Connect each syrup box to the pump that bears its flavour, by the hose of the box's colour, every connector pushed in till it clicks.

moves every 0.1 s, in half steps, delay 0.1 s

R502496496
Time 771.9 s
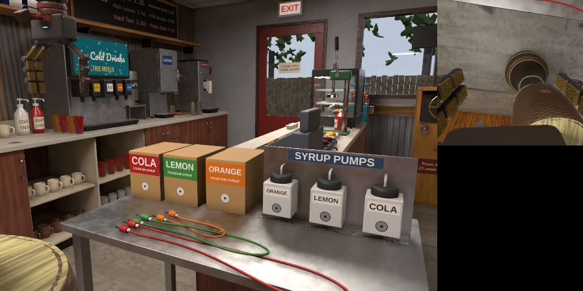C510 R401504452500600500595500470132e409402352

B502500500
B506499500
B513498500
B520497500
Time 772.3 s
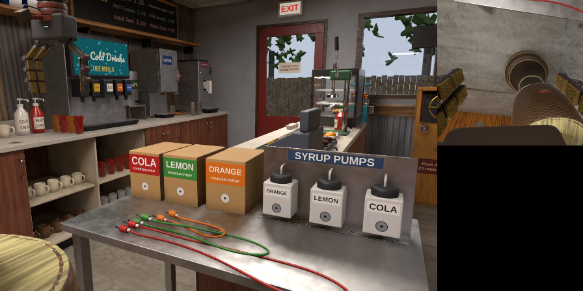C510 R401504452500600500595500470132e410402353

B527497500
B532496500
B537495500
B541495500
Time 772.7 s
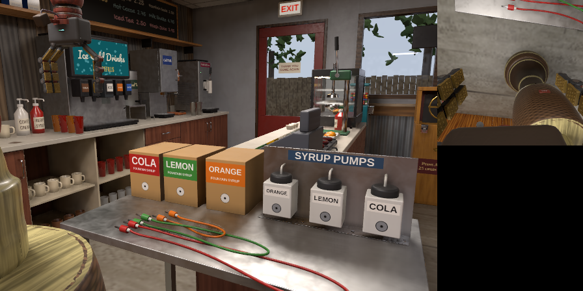C510 R406504461500600500595500470132e414402362

B544495500
B545494501
B546494501
B546494500
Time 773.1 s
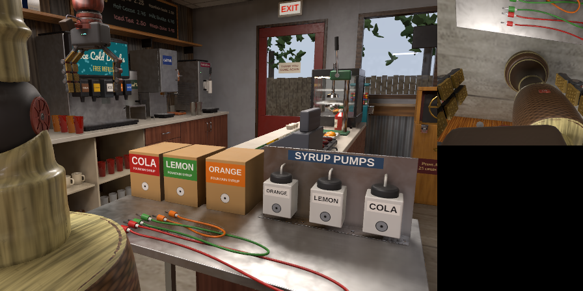C510 R413504477500600500595500470132e421402377

B545495500
B542495500
B538495500
B534495500
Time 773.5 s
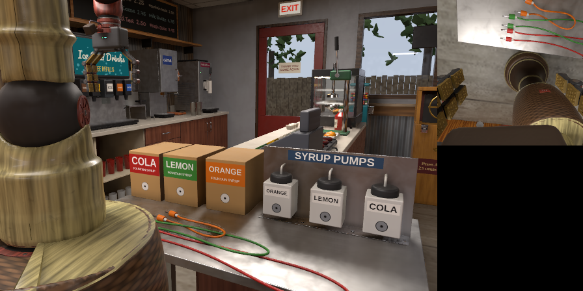C510 R421504495500600500595500470132e429402393

B528496500
B522497500
B516498500
B509499500
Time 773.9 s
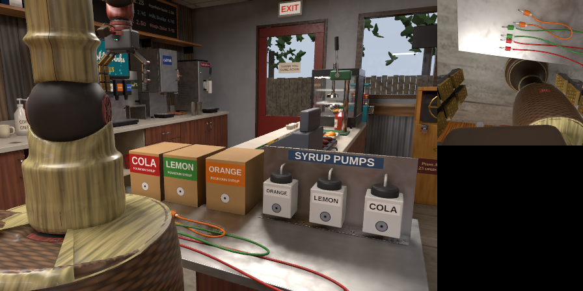C510 R426504504500600500595500470132e434402403

hold
hold
hold
hold
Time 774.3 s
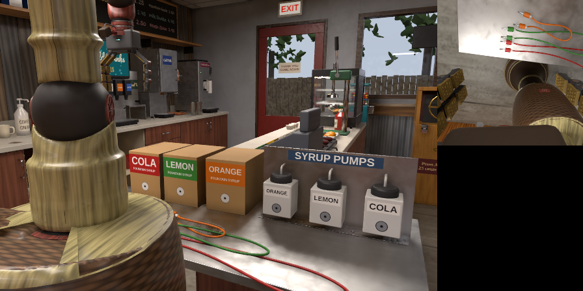C510 R426504505500600500595500470132e435402405

hold
hold
hold
hold
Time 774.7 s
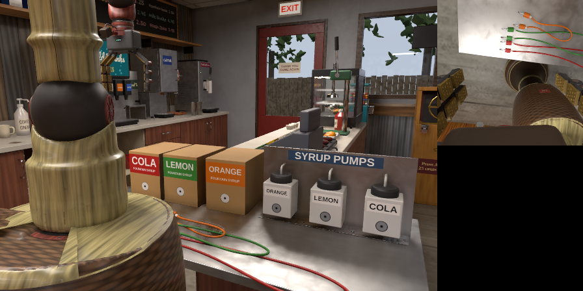C510 R426504506500600500595500470132e435402406

hold
R502504496e499508508
R503516499e500520509
R503532499e499536508
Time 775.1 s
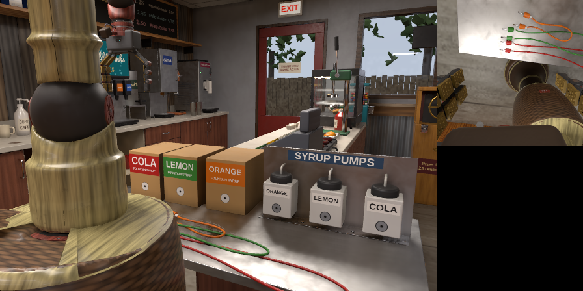C510 R426505505500600500595500470132e435402406

R501542498e499546508
R502554496e499550508
R502552496e499548508
R502546496e499546508
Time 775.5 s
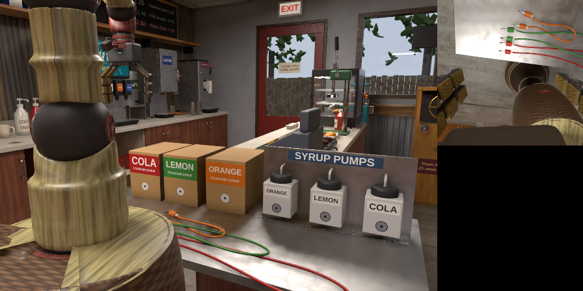C510 R426515506500600500595500470132e435410406

R502540496e499544506
R502540496e499544506
R502538496e499544506
R502538496e499544506
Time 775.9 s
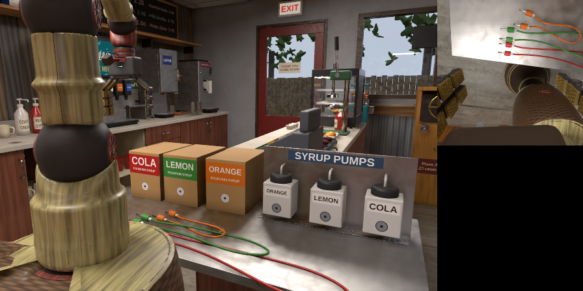C510 R426523506500600500595500470132e435419407

R502538496e499544506
R502538496e499544506
R501538498e499544506
R501538498e499544506
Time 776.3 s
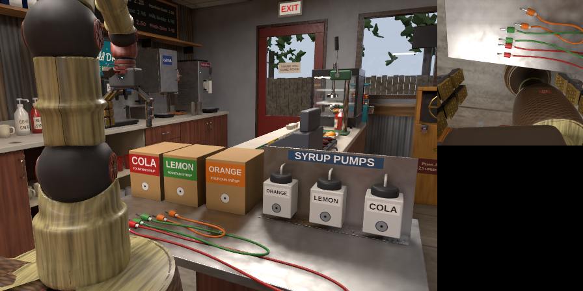C510 R426532506500600500595500470132e435428407

R501540498e499546506
R502534496e500546504
R502524496e499540502
hold
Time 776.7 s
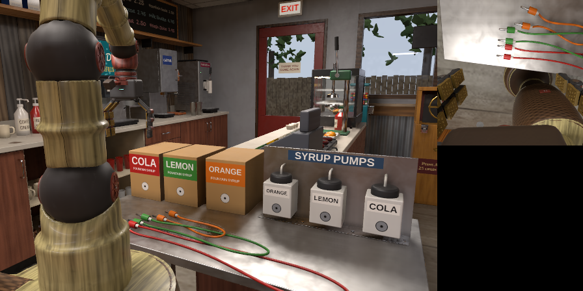C510 R426539506500600500595500470132e435437407

hold
hold
hold
hold
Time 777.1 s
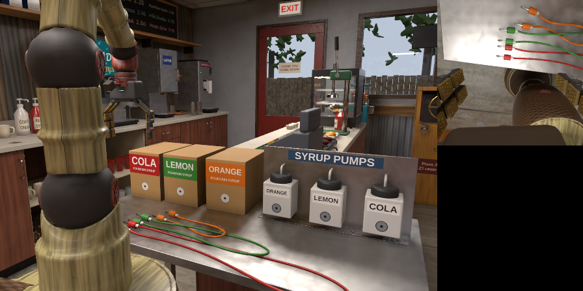C510 R426541506500600500595500470132e435439406

hold
R514518504500488500460
R525540513502474501460
R540568522504458500460
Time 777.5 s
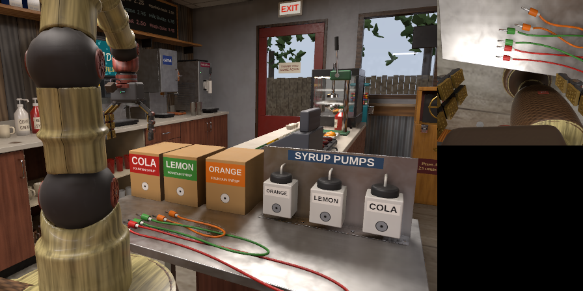C510 R427543506500600500597500475132e435439407

R548582530504448500500
R554594531505444498500
R555596533506442501460
R555594533506440501460
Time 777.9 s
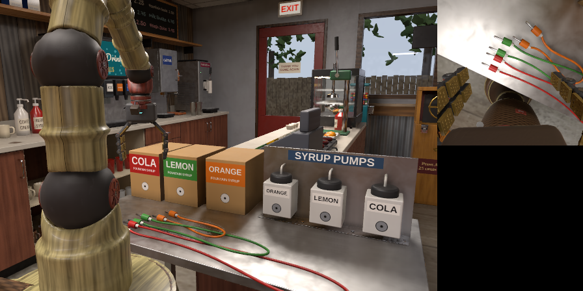C510 R437560513500600502600500510117e436442417

R557594534508440501460
R554594535508440501460
R555596533506440501460
R553590532506442501460
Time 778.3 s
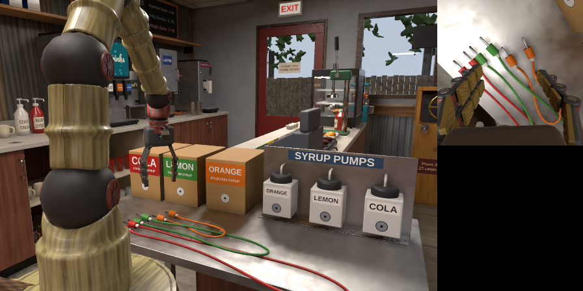C510 R448580520496600504587501550080e440448430

R548586530505448502460
R537576521504462502466
R521566512504476500500
R509548504
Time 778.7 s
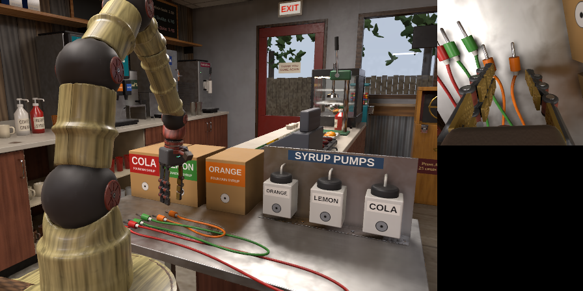C510 R456595526493600505568501573048e446457444

R503534499
R502516496500500500500
hold
hold
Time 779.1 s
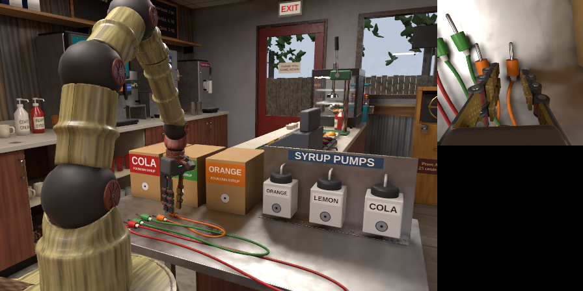C510 R457604526493600505565500576033e448461449

hold
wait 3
R502494496
hold
hold
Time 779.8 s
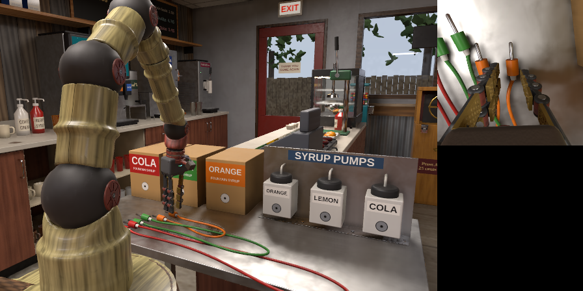C510 R457604526493600505565500576033e448461449

hold
hold
R504512500502496501500
R508526501504492502500
R508534501502492501500
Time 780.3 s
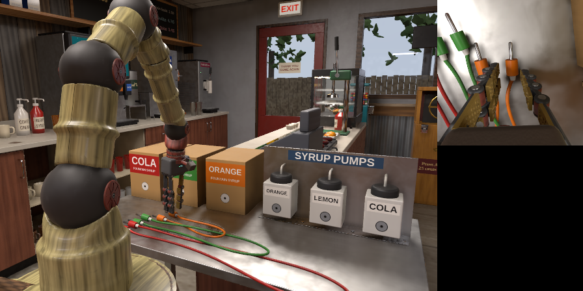C510 R457604526493600506564500577033e448461449

R504530500
R501526498
R502522496
R501512498
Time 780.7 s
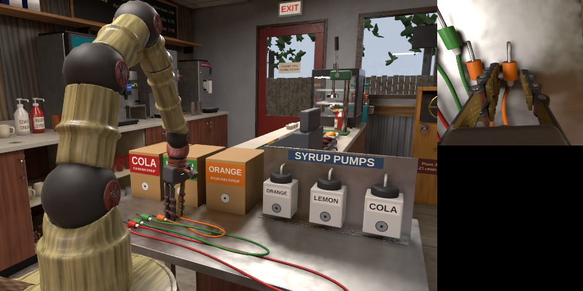C510 R458611527493600506561500579033e449465453

R501512498502500501467
hold
R501512498502500501500
hold
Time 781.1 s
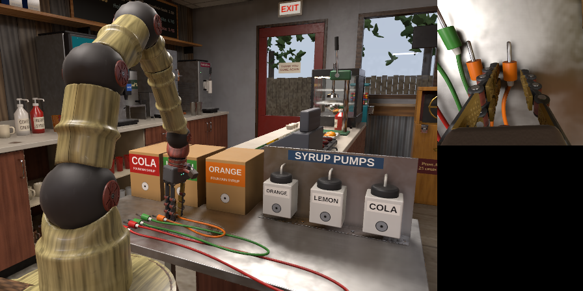C510 R458611527492600505561501579033e450465454

hold
hold
hold
hold
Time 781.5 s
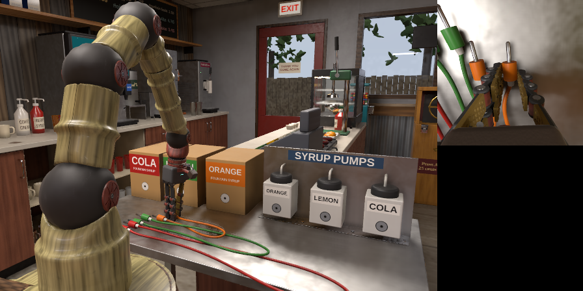C510 R457611526492600504562502579021e450466454

hold
R505510502
hold
hold
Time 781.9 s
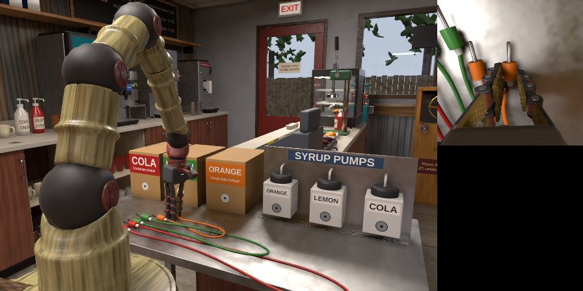C510 R457611526492600504562502579020e450466454

hold
hold
R505484502
R512460499504496500500
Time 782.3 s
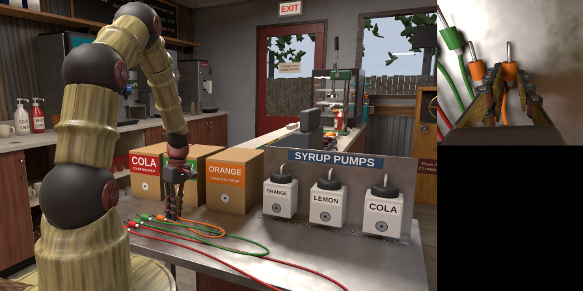C510 R457611526492600504562502579019e450466454

R538448478504490500500
R569452454500486500500
R594472437500480500500
R603486436498478499500
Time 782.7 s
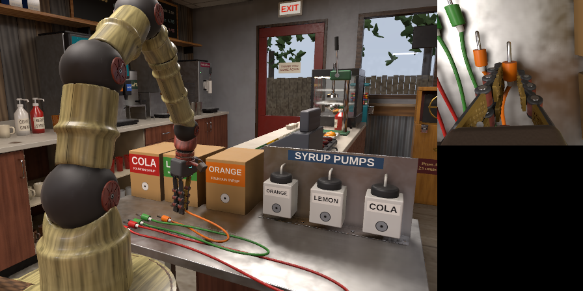C510 R467603522491599506556500583019e452460447

R607498436498476499500
R607496436499476497500
R608498434499476497500
R608496434499478497500
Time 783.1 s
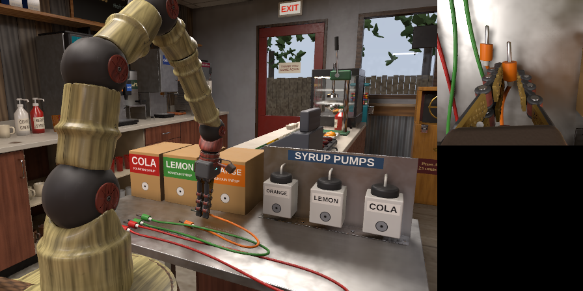C510 R488603509490599505541500591019e461459440

R607492436499490497500
R608488439499508497500
R605480442499540497500
R601472446496570498500
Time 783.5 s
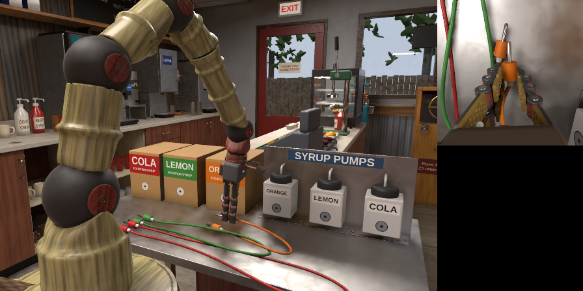C510 R507602498490599505537499593019e470459434

R589468457496590498500
R576470468496598498500
R557480486499600497500
R539486500499600497500
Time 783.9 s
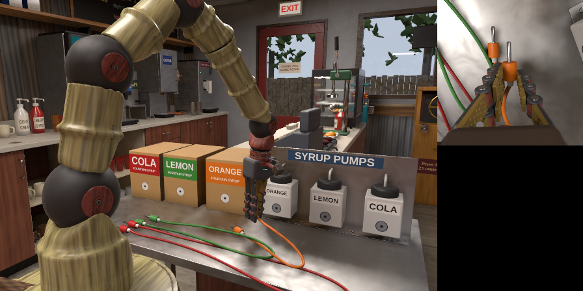C510 R527596488494600508585501552019e475457428

R527492512498600499500
R521496516498598499500
R520502520500592500500
R518508519500580500500
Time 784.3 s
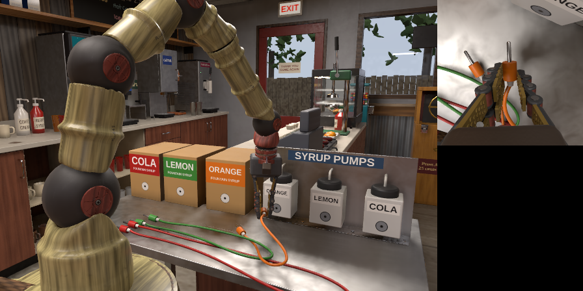C510 R533596491501600508599500487019e477457428

R516520523500556500500
R516530527501532498500
R514528528501514498500
R515512526
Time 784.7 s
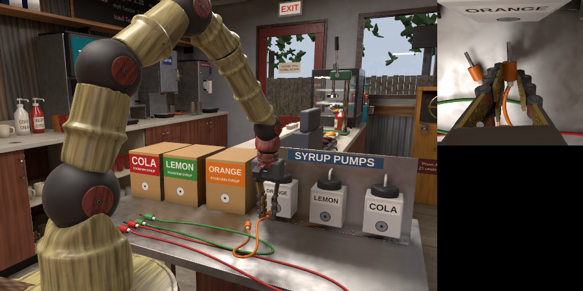C510 R537601496504600508589500454019e480461433

R508498517
hold
hold
hold
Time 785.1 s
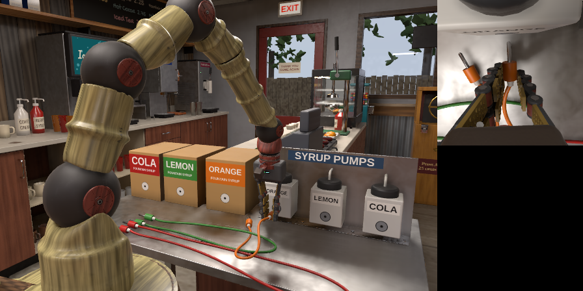C510 R538602499504600508588500453019e481463436

hold
hold
hold
R496496500
hold
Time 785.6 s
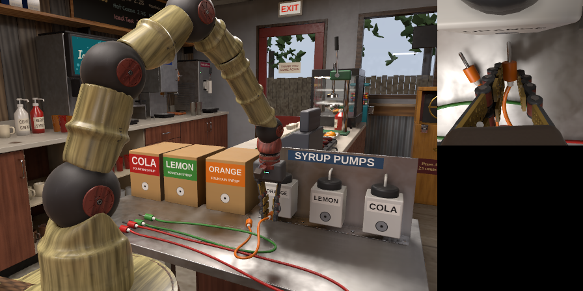C510 R538602499504600508588500453019e481463436

hold
hold
R499494502
R500490504
R502488505
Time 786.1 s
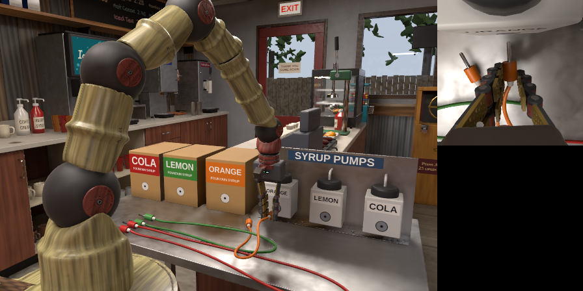C510 R538601500504600508588500453019e481463436

R502488505499500502500
R503492508
R505494513
R506496516
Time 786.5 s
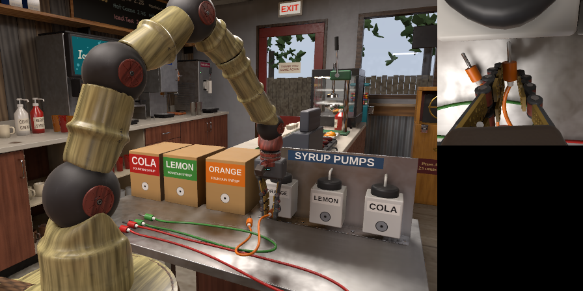C510 R539600501503600508588501453019e482464436

R508496517
R512494523502500496500
R517492531504500495500
R524488545507502494500
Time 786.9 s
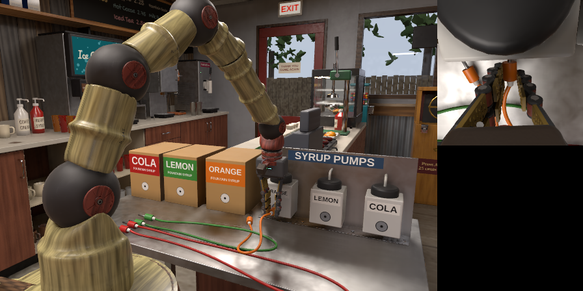C510 R541600504504600507588500453019e483465438

R530486555510502493500
R530484555
R528486550
R516488529509502495500
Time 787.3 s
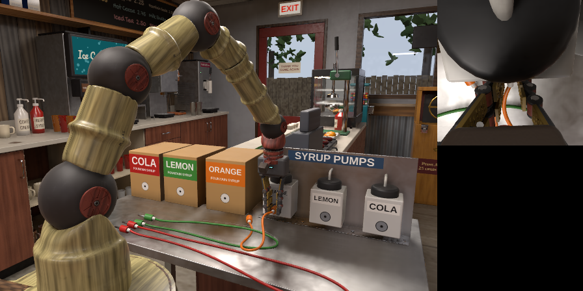C510 R543600508504600507588500453019e485468442

R508490512505500498500
R507492510
hold
R506492511
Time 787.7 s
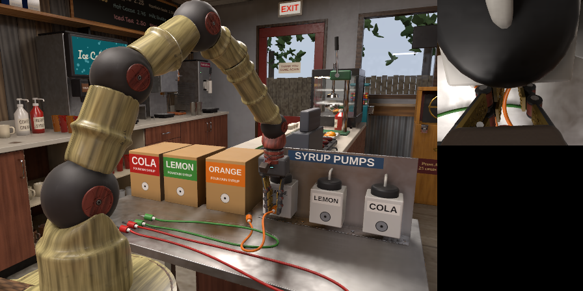C510 R543600508504600507588500453019e485468442

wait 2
R502494505503500499500
R499494502500500500514
R498494499
hold
R498496499
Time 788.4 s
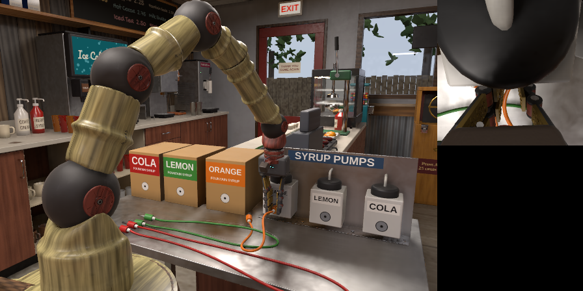C510 R543600509503600506589500453020e485468441

hold
hold
hold
hold
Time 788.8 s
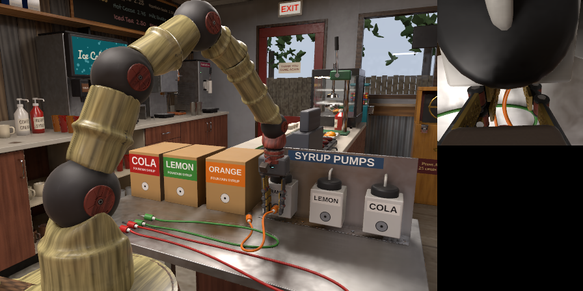C510 R543600509504600507589500453032e484467441

R492474488
R485452480502498501500
R463440484505488498500
R439450495511474496500
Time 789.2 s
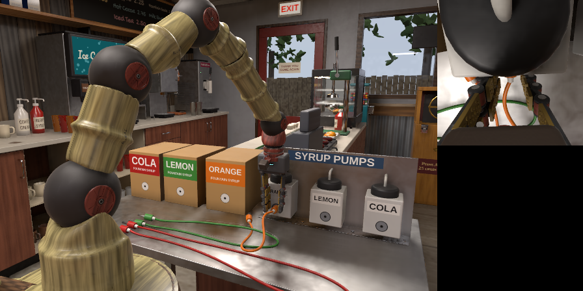C510 R542598508504600507589500453033e482464438

R419482519517458492500
R415512534520452494500
R431540533517460497500
R455546524512472499500
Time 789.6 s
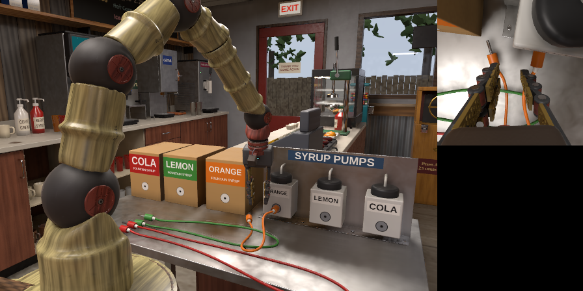C510 R528592510505598519597500477033e473458433

R478544510507486499500
R490534502
R498516499
R499504497
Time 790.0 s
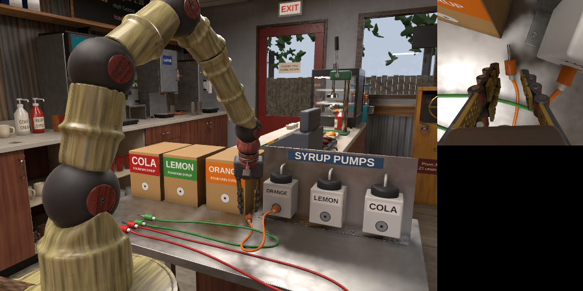C510 R522601513503597525599500489033e474461436

hold
hold
hold
R501510498506492501500
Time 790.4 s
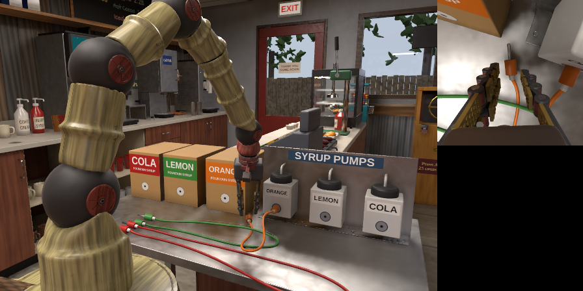C510 R522602513503597525599500489033e474461436

R502524495509486500500
R503532493509486500500
R502530496
R498526499
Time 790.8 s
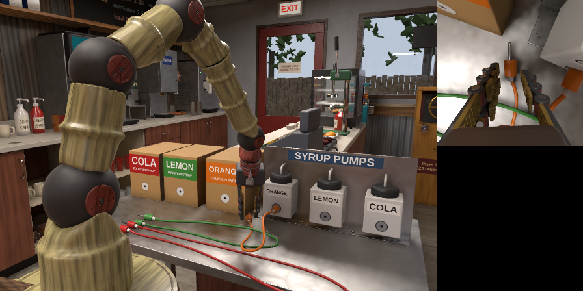C510 R522605513501596528600500495033e476464436

R496522498
R498510499
R499504497
hold
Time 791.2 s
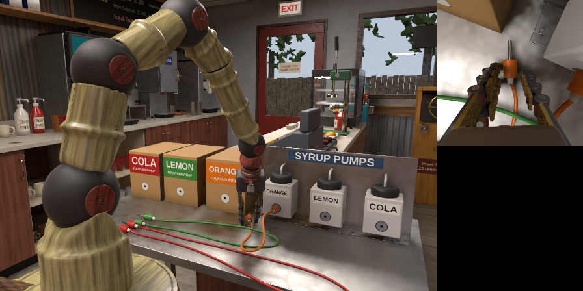C510 R523610513500595530600500497033e478466438

R499504497501500498467
hold
hold
hold
